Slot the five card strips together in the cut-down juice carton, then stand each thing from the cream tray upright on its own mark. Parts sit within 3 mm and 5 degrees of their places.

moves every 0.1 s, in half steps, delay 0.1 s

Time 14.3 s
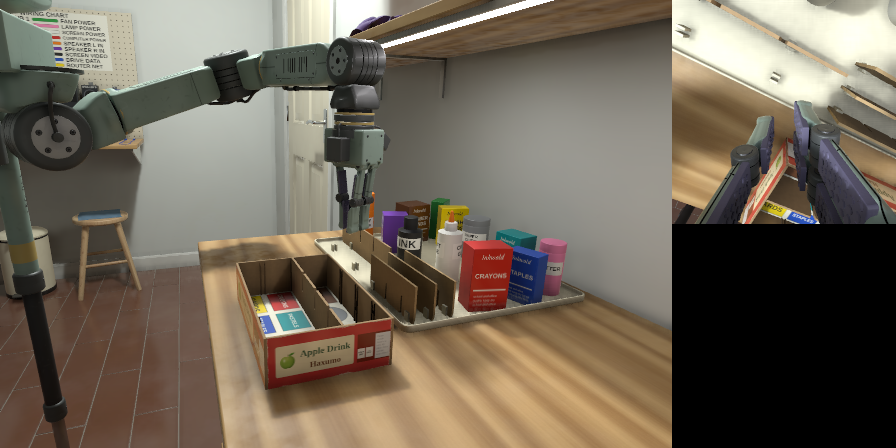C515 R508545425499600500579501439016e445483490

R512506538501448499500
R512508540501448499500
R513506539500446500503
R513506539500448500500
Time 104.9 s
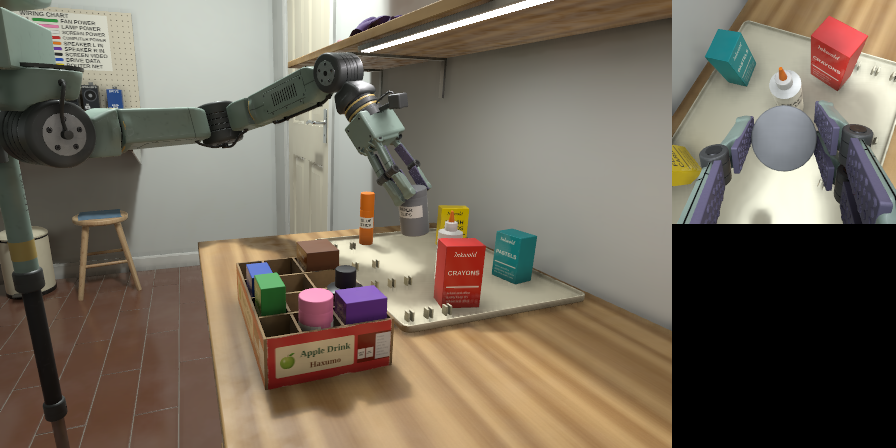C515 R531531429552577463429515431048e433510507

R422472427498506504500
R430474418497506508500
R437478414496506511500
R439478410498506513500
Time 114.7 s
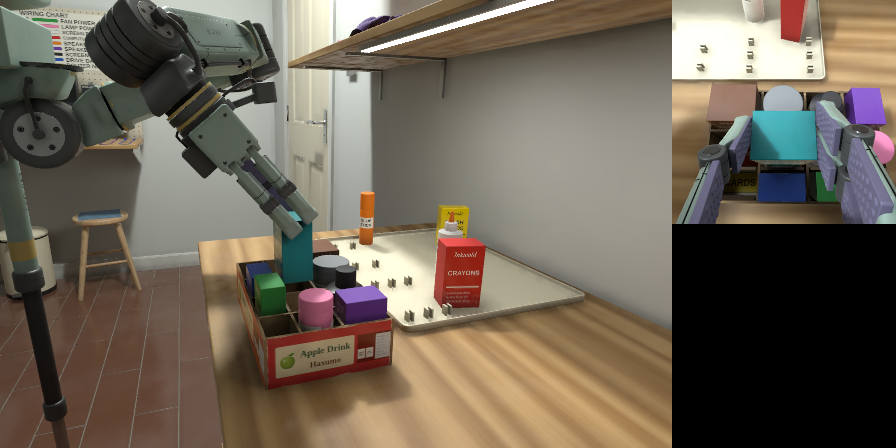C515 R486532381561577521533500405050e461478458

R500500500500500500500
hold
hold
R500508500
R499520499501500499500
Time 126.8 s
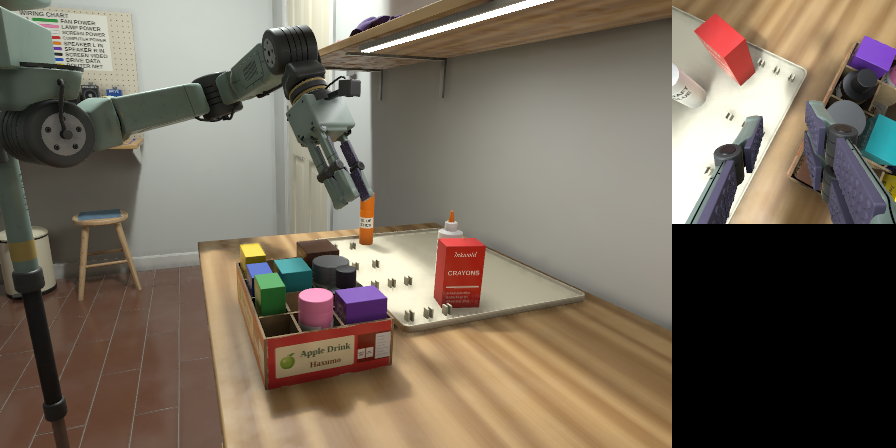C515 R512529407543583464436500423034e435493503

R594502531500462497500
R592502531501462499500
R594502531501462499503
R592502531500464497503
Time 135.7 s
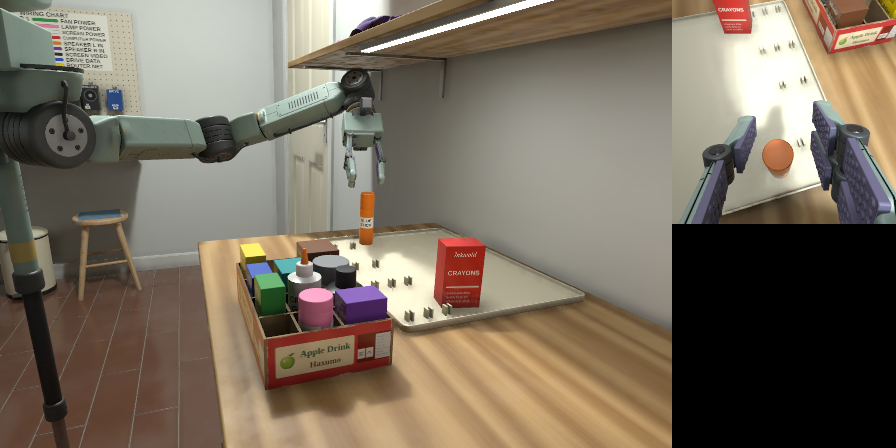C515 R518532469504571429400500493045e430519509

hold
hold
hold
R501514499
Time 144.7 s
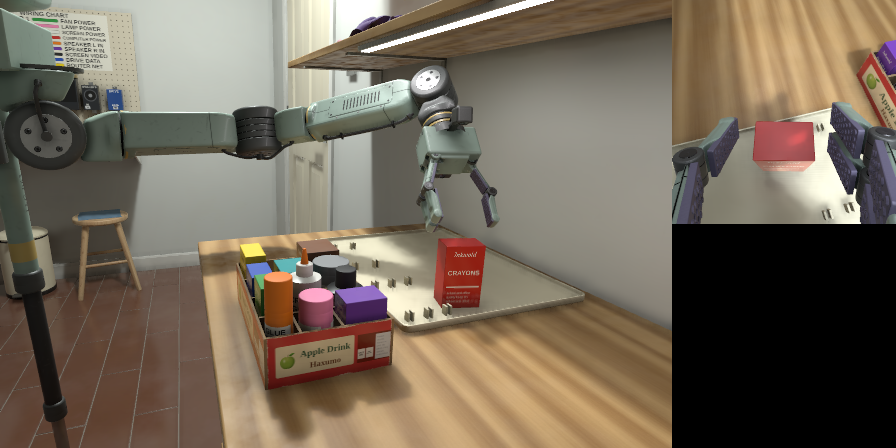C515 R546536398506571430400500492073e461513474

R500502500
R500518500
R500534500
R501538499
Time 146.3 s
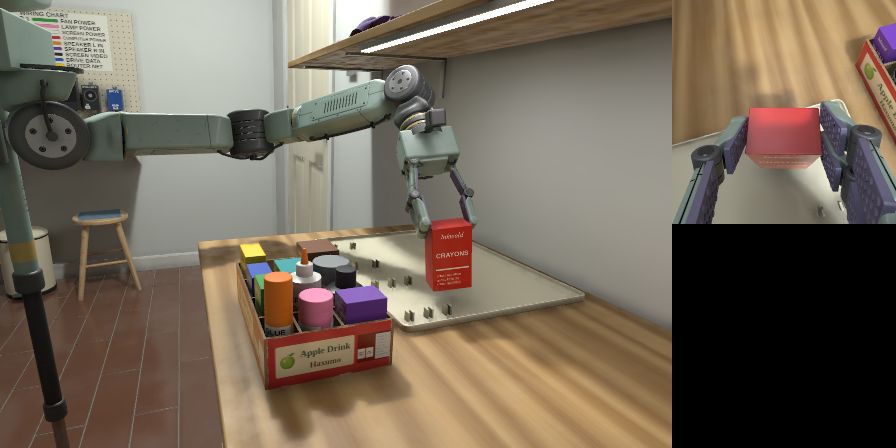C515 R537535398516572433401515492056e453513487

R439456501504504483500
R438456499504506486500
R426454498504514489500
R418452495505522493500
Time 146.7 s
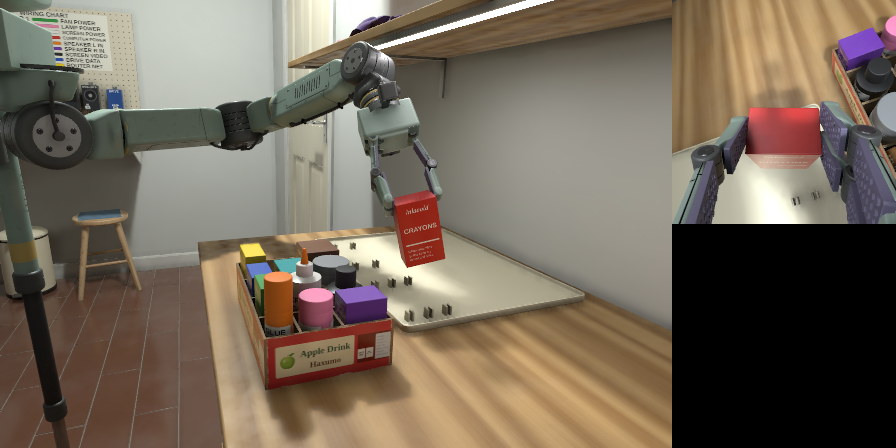C515 R523526398521572434403526497056e446509496

R417458494504530499500
R422464494504534504500
R430470493505536509500
R438476493506536510500
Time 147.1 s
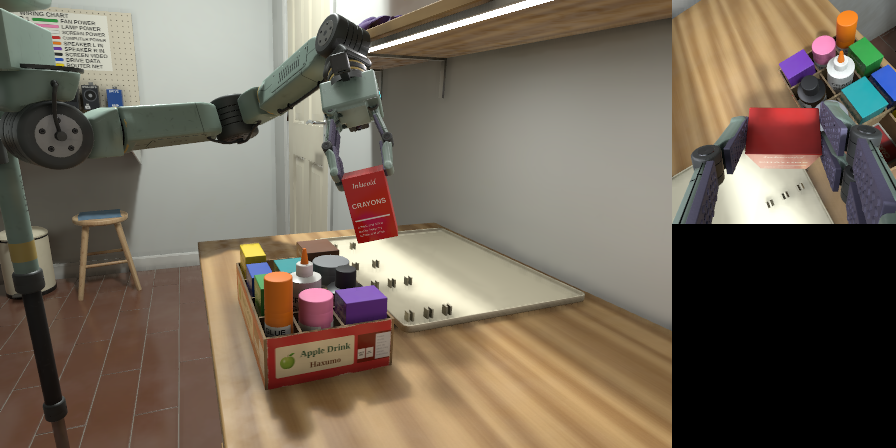C515 R506518397505575434405524520056e444506497

R444480494506536510500
R449484497506536510500
R454488496506536510500
R459492496505536509500
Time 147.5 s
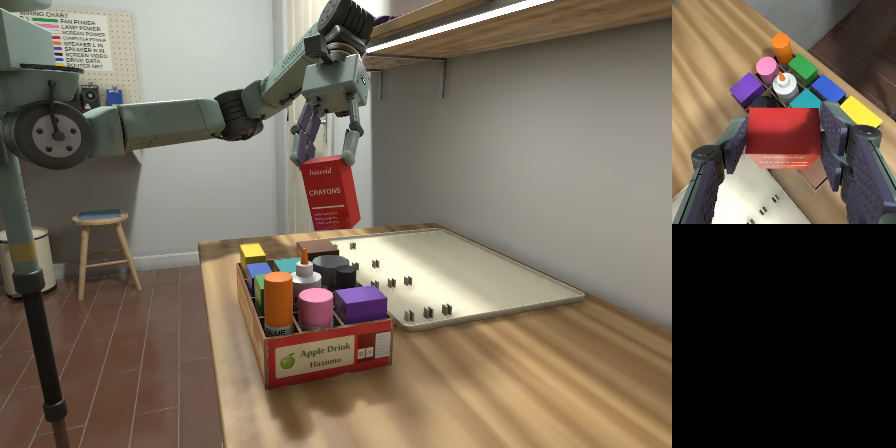C515 R495515396484578440412516545056e448504493

R462496496507536507500
R467500499507536507500
R473504500505536506500e522492470
R476510500507536505500
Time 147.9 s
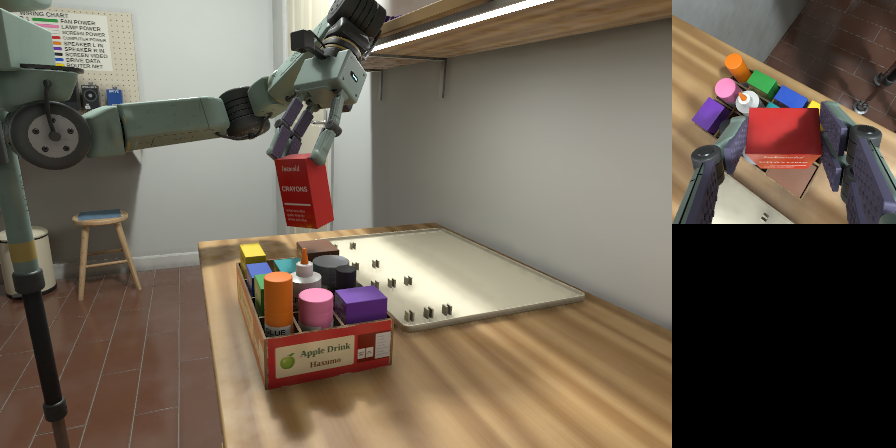C515 R487515395465579450427510567056e453503487

R479512500505536503500
R482514500505536503500e516490473
R484520503505536506500e514474471
R487524503504536507500e512474474
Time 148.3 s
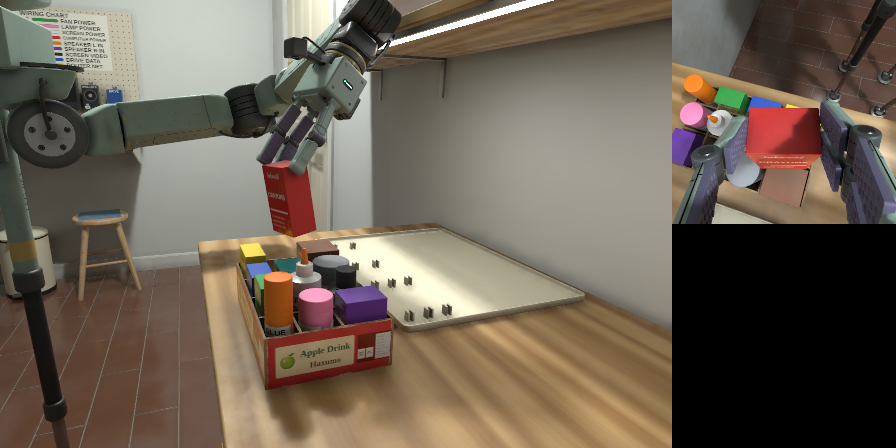C515 R483518396450579465447504585056e457500480

R491532502502534509500e513488472
R496542504501530513500e516494470
R504544504498520515500e511502479
R508540503498510515500e507502486
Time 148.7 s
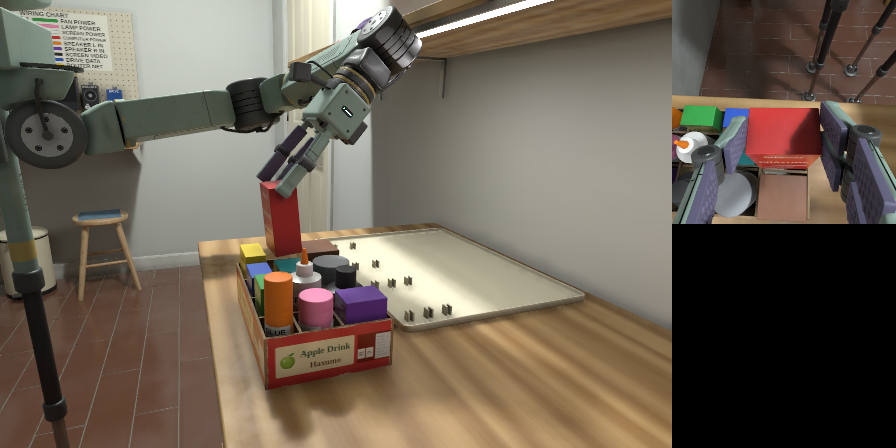C515 R482525396438575477465501594056e459499476

R507524502499502508500e505498490
R501506501500500503500
R500498500
hold
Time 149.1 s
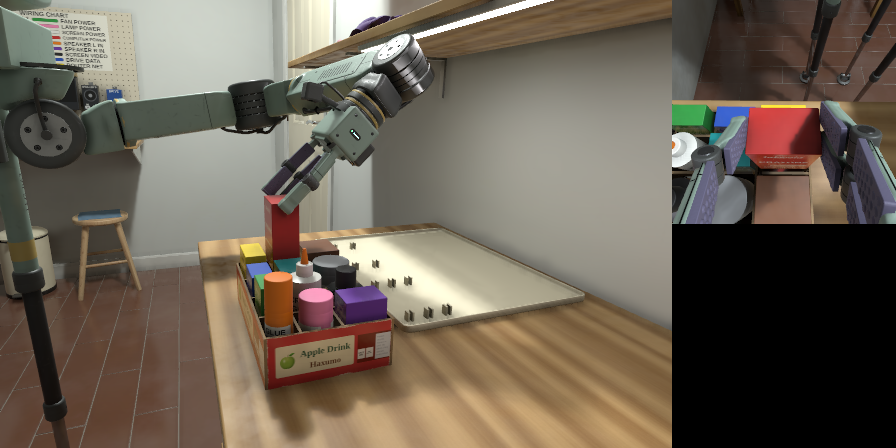C515 R483529397434571477467500595056e460499474

R500502500
R500510500e500496500
R500520500e499494501
R500532500e497498505
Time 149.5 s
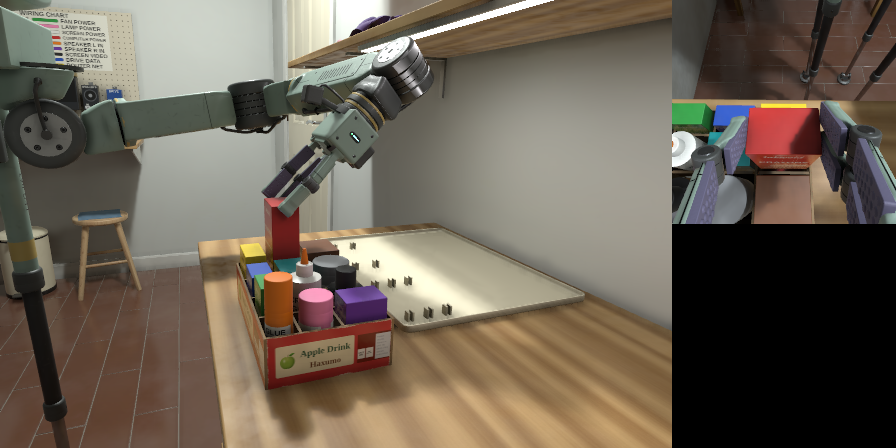C515 R483532397433571477467500595056e460499474

R501542501e500504503
R501548501e500518506
R500550500e501524504
R500538500e501514501
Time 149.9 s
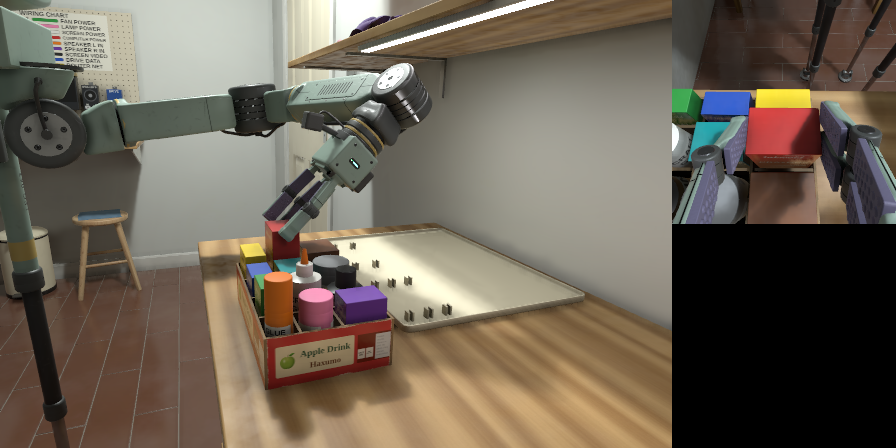C515 R483540397433571477467500595056e460500474

R500522500
R500508500
hold
hold
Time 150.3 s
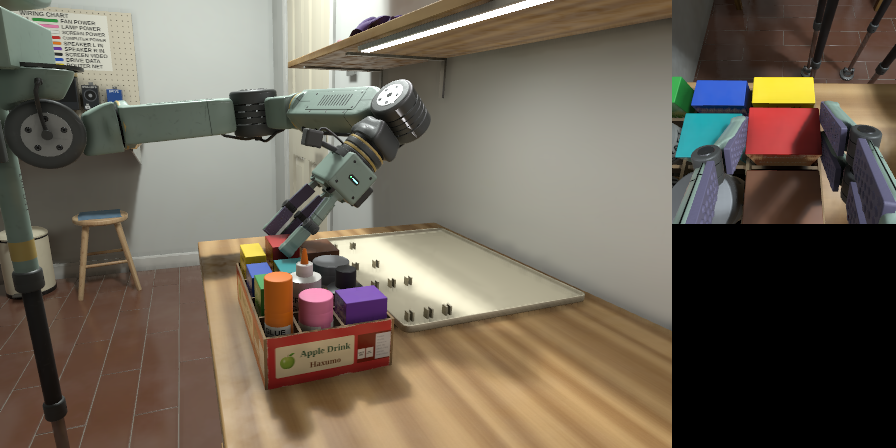C515 R483545397434571477467500595056e460503475

R500502500500500500510
R500502500500500500507
hold
hold
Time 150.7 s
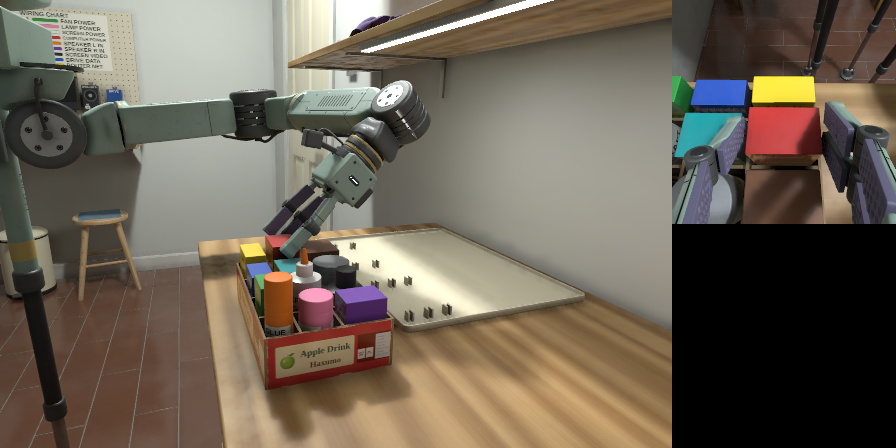C515 R483545397433571477467500595063e460503475

R500490500
R500474500
R485460495
R461456486
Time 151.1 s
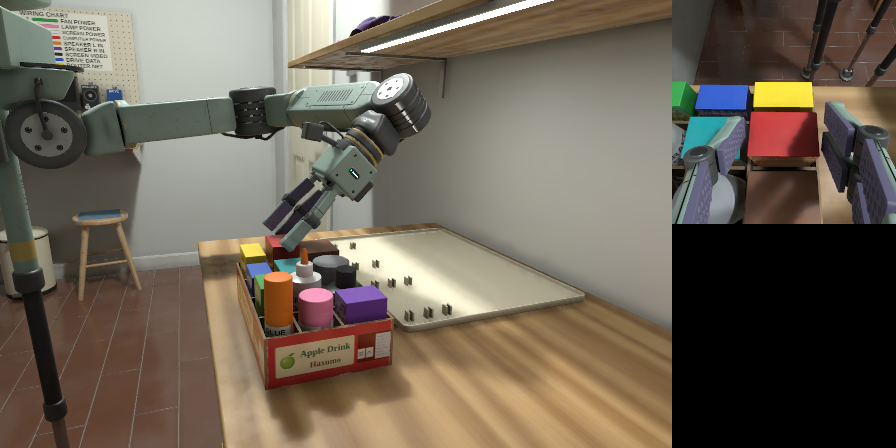C515 R482540396434571477467500595063e460501475

R442460479
R428466476e485478522
R422472475e483478523
R421474474e486482518
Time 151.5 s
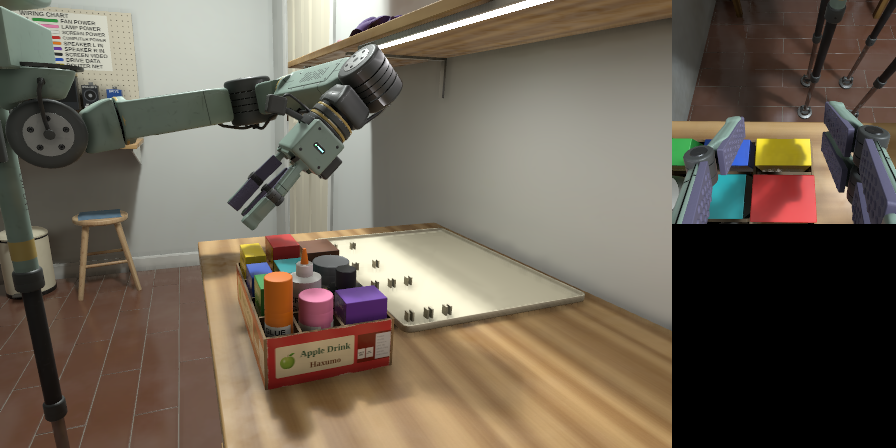C515 R467532391434572477467500595063e456496479

R428478476e489486512
R446484481e491490511
R467490489e496494504
R486494496
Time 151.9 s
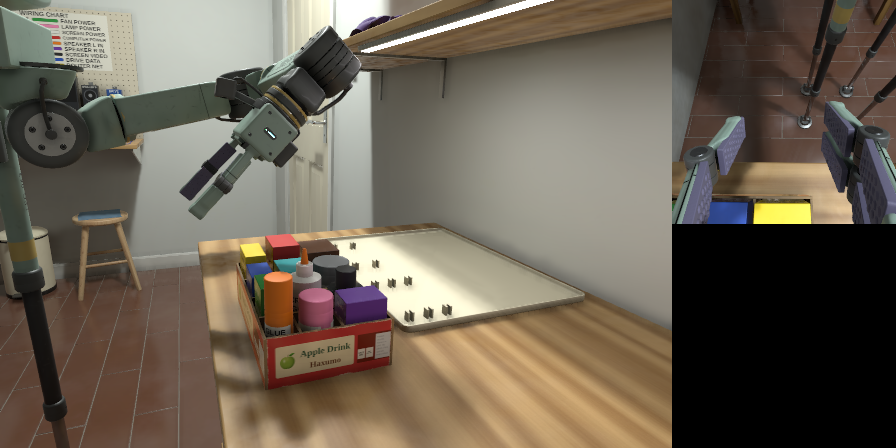C515 R455529387434571477467500595063e454493481

hold
R501500499
hold
hold
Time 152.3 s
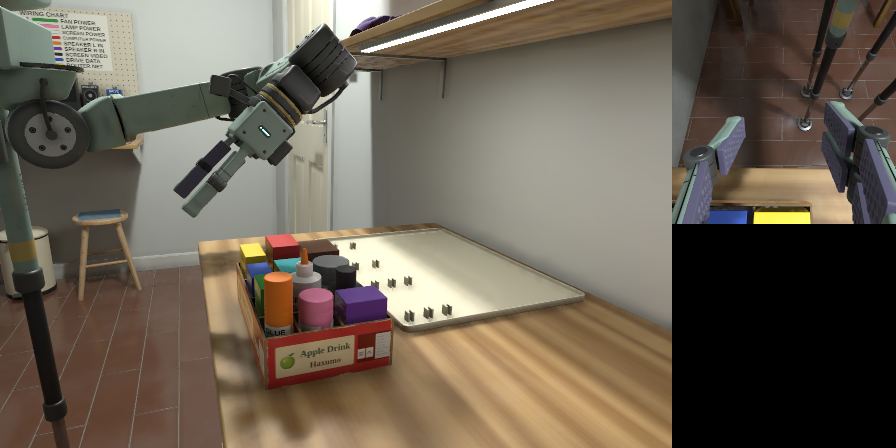C515 R455529387434571477467500595063e455493481

hold
hold
hold
hold
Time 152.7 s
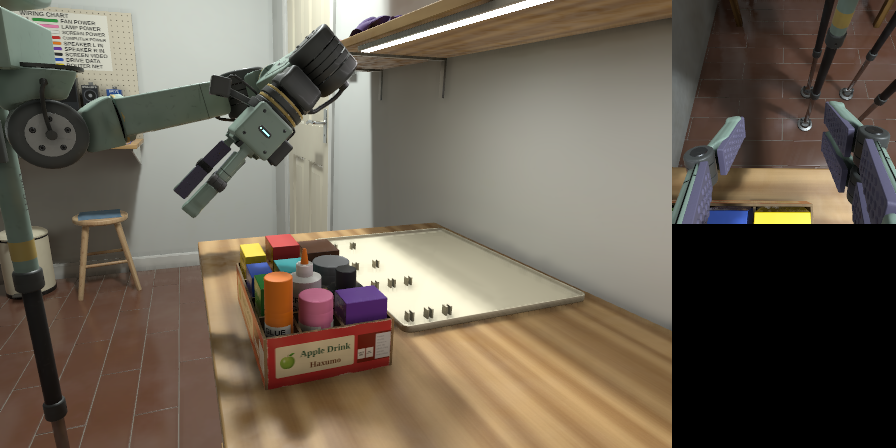C515 R455529387433571477467500595063e455493481

hold
hold
hold
hold
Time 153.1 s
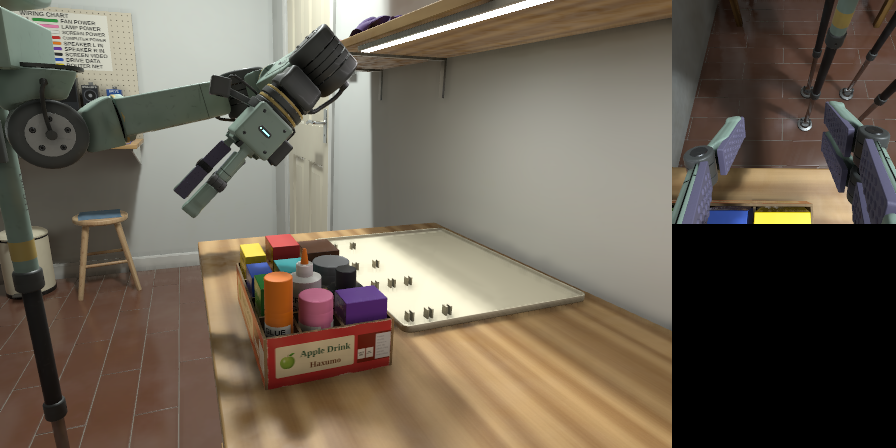C515 R455529387433571477467500595063e455493481

done
